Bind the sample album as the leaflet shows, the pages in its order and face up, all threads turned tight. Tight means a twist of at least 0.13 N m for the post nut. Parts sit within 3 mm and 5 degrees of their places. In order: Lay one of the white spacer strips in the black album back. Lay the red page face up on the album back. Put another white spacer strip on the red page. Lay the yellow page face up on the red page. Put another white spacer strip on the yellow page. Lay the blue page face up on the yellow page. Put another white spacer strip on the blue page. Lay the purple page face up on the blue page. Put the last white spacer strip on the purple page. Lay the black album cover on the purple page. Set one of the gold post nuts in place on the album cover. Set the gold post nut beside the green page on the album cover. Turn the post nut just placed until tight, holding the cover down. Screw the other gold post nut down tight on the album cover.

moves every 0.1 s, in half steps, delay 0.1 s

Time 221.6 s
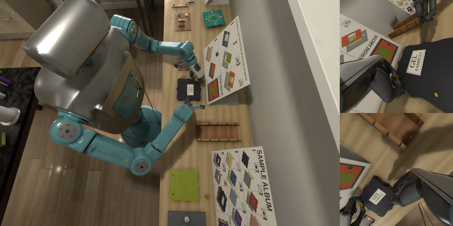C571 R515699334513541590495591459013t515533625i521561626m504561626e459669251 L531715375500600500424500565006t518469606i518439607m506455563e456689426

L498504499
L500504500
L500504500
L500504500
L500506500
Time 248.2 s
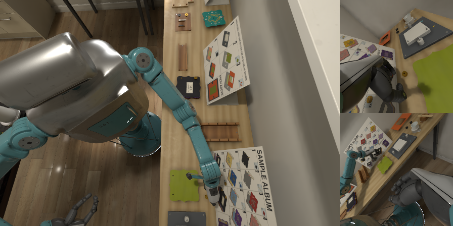C571 R414662216540533586557564449013t515533625i521561626m504561626e316632222 L536710216500600501467499594019t517477607i517429607m506457574e509671308

L501512491
hold
hold
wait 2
L500504496
L500510488
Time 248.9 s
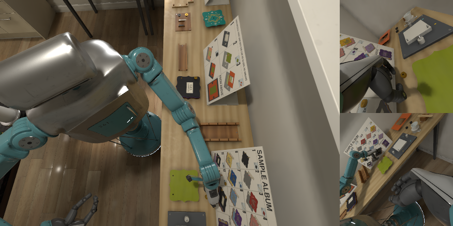C571 R414662216540533586557564449013t515533625i521561626m504561626e316632222 L536713214500600500467500594019t517477607i517429607m506457574e508671306

L500518478
L498526473
L500530474
L500532478
L500528486
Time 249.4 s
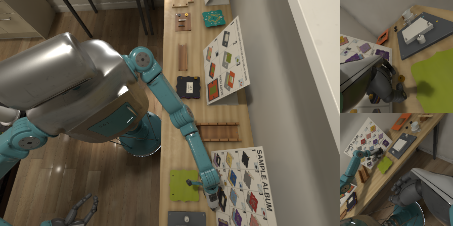C571 R414662216540533586557564449013t515533625i521561626m504561626e316632222 L536718209500600500467499594019t517477607i517429607m506457574e505667300

L499524494t500497500i500502501
L501516498t500495500i500505501
L503510499i501505500
L501504498i501505500
Lt500498500i501505500
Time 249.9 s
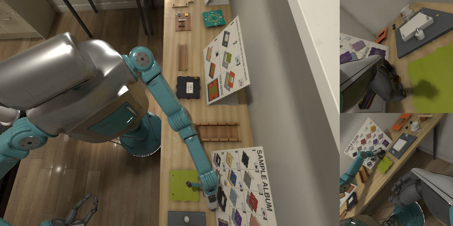C571 R414662216540533586557564449013t515533625i521561626m504561626e316632222 L537723207500600500467500594013t517473607i517433608m506457574e504665296

L499502502i500505500
Lt500498500i500505500
Lt500497500i500505500
Li500501500
Lt500499499i500502499
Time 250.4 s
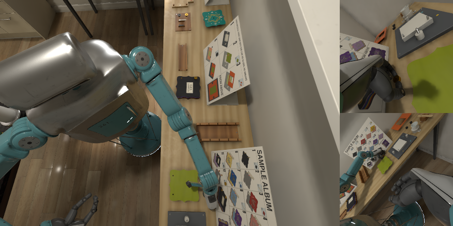C571 R414662216540533586557564449013t515533625i521561626m504561626e316632222 L536723207500600500467500594007t517470607i518439608m506457574e504665296

Lt501496497i501504497m500500497
Lt501494497i502507497
Li501506497m500500497
Lt500494497i501508497m500500497
Lm500500497
Lt500494497m500500497
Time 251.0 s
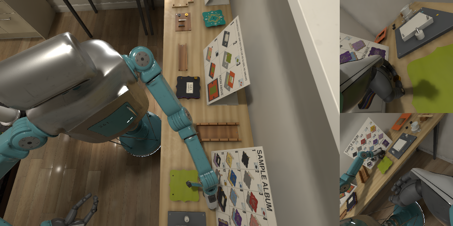C571 R414662216540533586557564449013t515533625i521561626m504561626e316632222 L537723207500600500467500594006t518469606i518439608m506457570e504665297

L500498500m500500497
L500492500
L502482501m500500497
L501468503
L498456511
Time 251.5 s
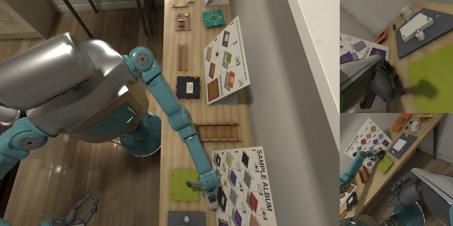C571 R414662216540533586557564449013t515533625i521561626m504561626e316632222 L537722207500600500467500594006t518469606i518439608m506457566e504665297

L496444526500502500500m500499498
L493440545500504500500
L489438562500506500500
L487446580500508500500
L485458595502510501500
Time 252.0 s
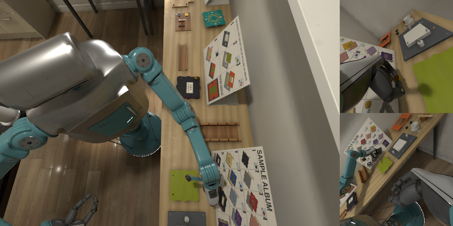C571 R414662216540533586557564449013t515533625i521561626m504561626e316632222 L535708216501600500469501595006t518469606i518439608m506456563e509672308

L483474608501510503500
L482488617501510503500
L481496623502512501500
L479498626502512501500
L479498626502512501500
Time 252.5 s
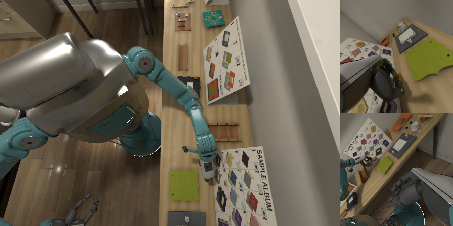C571 R414662216540533586557564449013t515533625i521561626m504561626e316632222 L530701245501600499477501597006t518469606i518439608m506456563e514681334

L479496626502512501500
L481496626503512502500
L481498626503512502500
L481498623502510501500
L481498616501510503500
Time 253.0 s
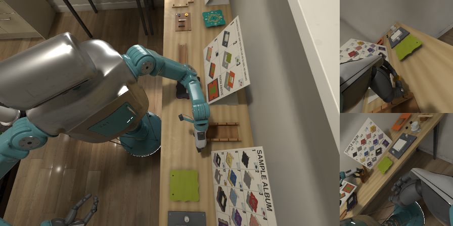C571 R414662216540533586557564449013t515533625i521561626m504561626e316632222 L525700278501600500488501599006t518469606i518439608m506456563e513679368

L484498596501510503500
L489498569
L496498540502504501500
L499500516
Lt499495497i502509495m500499500
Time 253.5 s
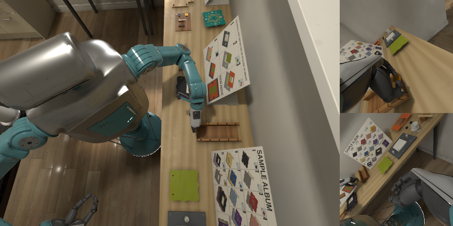C571 R414662216540533586557564449013t515533625i521561626m504561626e316632222 L521699300500600499494501600006t518469606i518439608m506456563e506671391

hold
hold
hold
B500500506
B500500517
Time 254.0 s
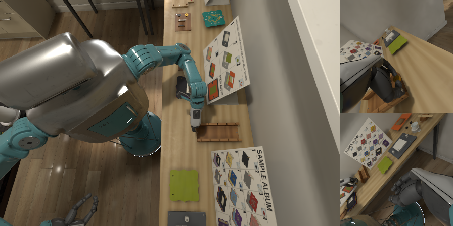C571 R414662216540533586557564449013t515533625i521561626m504561626e316632222 L521699300500600500495500600007t518469606i518439608m506455563e506670391

B499501529
B499501541
B499502551
B498502559
B498502566
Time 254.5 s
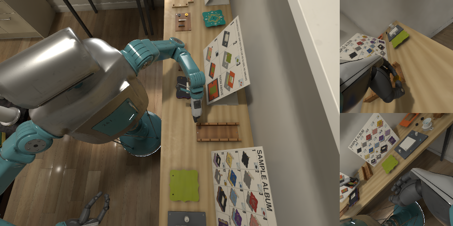C571 R428662218529533590563564456013t515533625i521561626m504561626e329632212 L523699315500600500482500598007t518469606i518439608m506455563e497670404

B498501571
B498502574
B498502576
B498502575
B498502572
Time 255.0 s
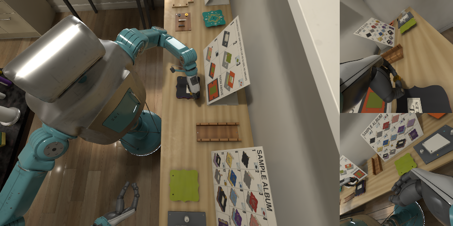C571 R456662229503533594573564475013t515533625i521561626m504561626e363632196 L521699348500600500456500590007t518469606i518439608m506455563e472670426

B498502567
B498501561
B499501553
B499501543
L500500500 B499501532
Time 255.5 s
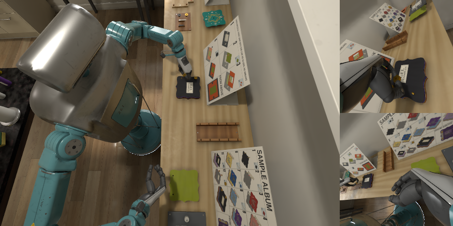C571 R477662245480533592577564494013t515533625i521561626m504561626e396632190 L512699377500600500435500576007t518469606i518439608m506455563e444671440

B499501521
hold
hold
hold
hold
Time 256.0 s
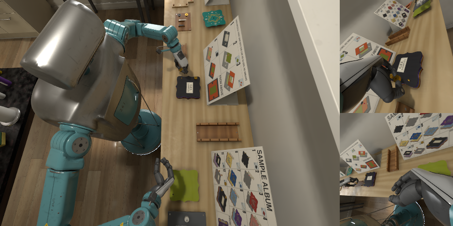C571 R482662251474533591577564499013t515533625i521561626m504561626e405632190 L508699384500600500430500572007t518469606i518439608m506455563e436670443

hold
R505502518500504504500 L500508500
R515508540498510511500 L499520502
R526514571498516518500 L501534503
R533518597496522526500 L501542503
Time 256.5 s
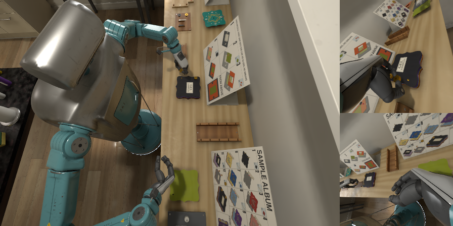C571 R484663254476532591574567496013t515533625i521561626m504561626e407635191 L508701384500600500430500572007t518469606i518439608m506455563e436671443

R539520613495528530500 L501538503500498500500
R542520620495530530500 L499526502
R543520622495530530500 L499514502
R543520622494530532500
R543520622494532532500
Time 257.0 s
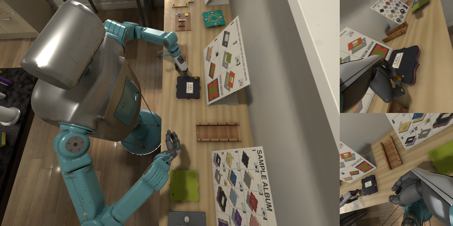C571 R494668284489532594552583478013t515533625i521561626m504561626e432654199 L508709385500600500430500571007t518469606i518439608m506455563e433673441

R543520622494532532500
R543520622494530532500
R541522621494530532500
R540522620495530530500
R538524615496530528500
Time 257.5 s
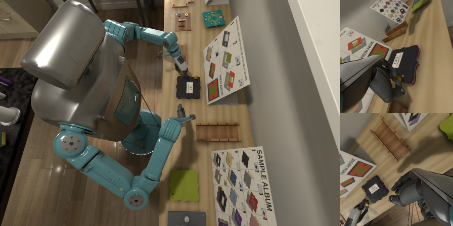C571 R506674316504536593518591464013t515533625i521561626m504561626e462661225 L508709385500600500430500571007t518469606i518439608m506455563e432673441

R532534591497524524500
R523546564496516517500
R513558535499510509500
R506568513
R499572502
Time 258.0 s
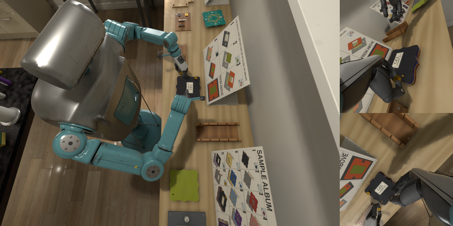C571 R514684337514541590494591459013t515533625i521561626m504561626e472663247 L508709385500600500430500571007t518469606i518439608m506455563e432673441

R498568499 Lt499495498
R499550497
R501532498
R501516498
hold
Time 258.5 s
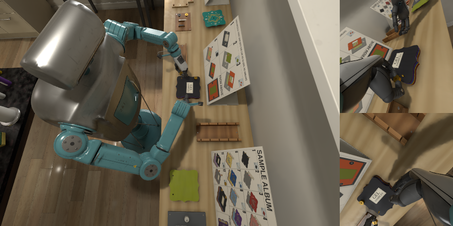C571 R514699338514540590494591460013t515533625i521561626m504561626e468669247 L508709385500600500430500571007t517469607i518439608m506455563e432673441

hold
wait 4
L502502494
L502504489
L502506485
L505508482
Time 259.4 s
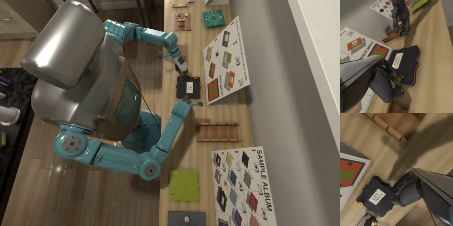C571 R514700338514541590494591460013t515533625i521561626m504561626e468669247 L508710384500600500430500571007t517469607i518439608m506455563e433674440

L504510483
L503510488
L502510494
L501506498
L500504500
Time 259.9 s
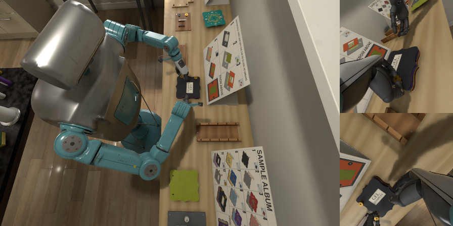C571 R514700337514541590494591460013t515533625i521561626m504561626e468669247 L509712381500600500430500571007t517469607i518439608m506455563e435676438

hold
hold
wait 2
L500502500
L500504500
L500506500
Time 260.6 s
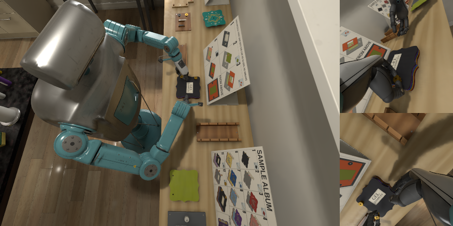C571 R514700338514541590494591460013t515533625i521561626m504561626e468669247 L509713381500600500430500571007t517469607i518439608m506455563e435676438

L500508500t501496498
L500510500
L500510500
L500510500
L500508500
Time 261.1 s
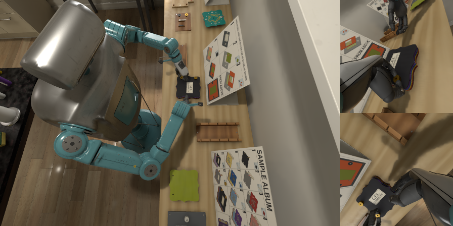C571 R514700338514541590494591460013t515533625i521561626m504561626e468669247 L509715380500600500430500571007t518469607i518439608m506455563e434676438

L500506500
L500500500
hold
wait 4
R501500510t500502500i500499500m500499500 Lt500497499i501504498
R502502520t501508498i500495499m500497499 Lt500500499i500501500
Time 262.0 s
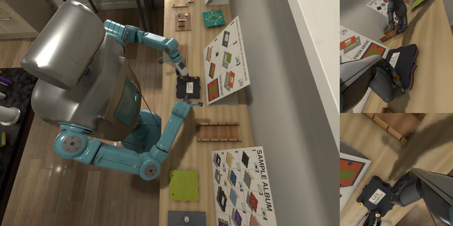C571 R514700338514541590494591460013t515533625i521561626m504561626e468669247 L509716380500600500430500571007t518469607i519439607m506455563e434677438

R503502535t500503500i500497500m500497500 Lt500501500i500499500
R507502549503500499500t500505498i500497499m500498499 L500498500t500502500i500498500
R507502559t501511496i500493497m500496498 L500490500t500503500i500497499
R508504562503500499500t500501500i500499500m500499500 L500478500t500503500i500497500
R507504564t500504499i500496499m500498500 L500464500t499505500i499494500m500501504
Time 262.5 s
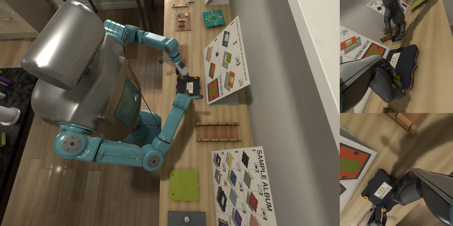C571 R515700350514539591494592461000t516543622i521554624m504557624e470669255 L509714380500600500430500571011t519472607i519437607m506455563e434676438

R505504563503500499500t500502499m500499500e518478547 L498454499t499502500m500500506
R505506555t500495502i500502501m500500501e521470537 L498458499i499497500m500500506
R504512545e517474532 L500470500m500500506
R504518531t500495502e509486523 L500486500m500501505
R504522517501500498500e504494512 Lm500501504
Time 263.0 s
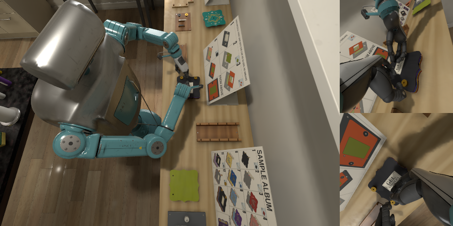C571 R516703364514538591494593462004t515538624i521556625m504557625e474664267 L508705380500600500430500571016t518475607i517432607m506455571e437674440

R501520506e501496503
R499514502e503494499
R500508500e504496498 L500500500m500500501
Re501498498
hold
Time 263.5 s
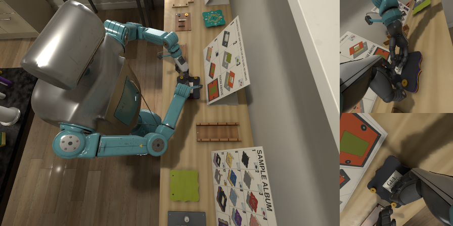C571 R517707365514538592495593463005t515537624i521557625m504557626e475662269 L508705380500600500430500571015t518475607i517432607m506456574e437674440

hold
hold
R500502500
R500508500
R500514500
R500516500
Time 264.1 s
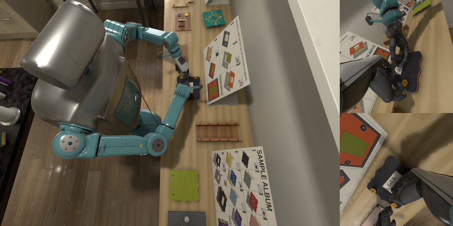C571 R517707365514537592495593463004t515537624i521557625m504556625e475662269 L509705380500600500430500571015t518475607i517432607m506456574e437673440

R500518500
R499520502m500506501
R499522502m499508502
R499522502m499511503
R499524502m499513504
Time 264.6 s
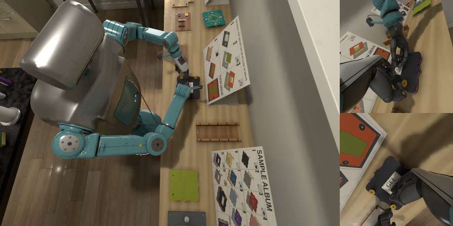C571 R517708365514539591495592462001t515537624i521557625m505549623e475662270 L508705380500600500430500571015t518475607i517432607m506456574e437673440

R499522502m499515504
R499522502504502500500m499517504
Rm499519505
Rm499520505
Rm499521505
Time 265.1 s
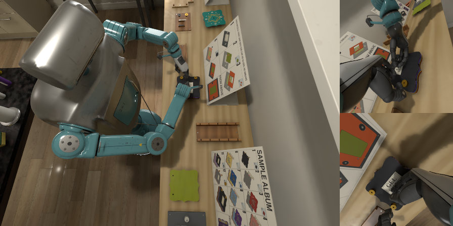C571 R517708365514539591494592461001t515537624i521557625m504549622e475662270 L508705380500600500430500571015t518475607i517432607m506456574e437673440

Rm499522505 Lt500502503i499496506m500500504
Rm499522505 Lt500512513i500485515m499495522
Rm499522505 Lt499525517i501471517m498472544
Rm499522504 Lt499532513i506471511m499449545
Lt500525504i505479502m499448528
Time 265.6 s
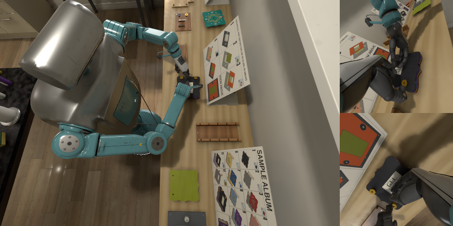C571 R517708366514539591494592461003t515537624i521557625m504554625e475662271 L508705380500600500430500571037t518486619i517416623m505452597e437673440

Rm499521503 Lt498513499i505489498m503462508
Rm499521503 Lt498506498i505488497m502481500
Rm499521503 Lt498503499i506488496
Rt499497501 L503498495498502499500i505486496
Rm499522503 Li506485495
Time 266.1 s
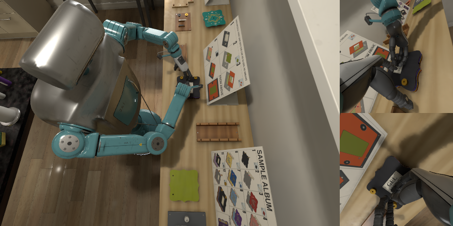C571 R517707366514539591494592461002t516539624i521557625m504556625e475662270 L508705381499600501429499571096t515511623i520402627m506395625e437673440

Rt499495501 Li507484494
R497528498 Li508483494
R498526499t498493502m499522504 Li508482493
Li507482493
Rt497491502 Li507482492
R496526500
Rt496490502 Li508482491
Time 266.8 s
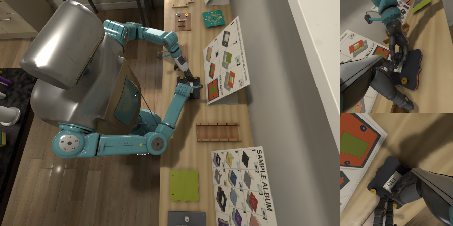C571 R517707365515539591494592462002t517541623i521557625m504558626e475662270 L508705382499600501429498571096t515512623i523398625m506394625e437673440

Rt496489503m500519502 Li508482491
hold
Rt495488503 Li508481491
Rt495487503m500519503 Li508481490
Rm500519503
Rt494486503 Li508480490
Rm500518503 Lt500493501i505491496m500503500
R496526502t494486503 L500498488497500498500t500487502i501505500m500508500
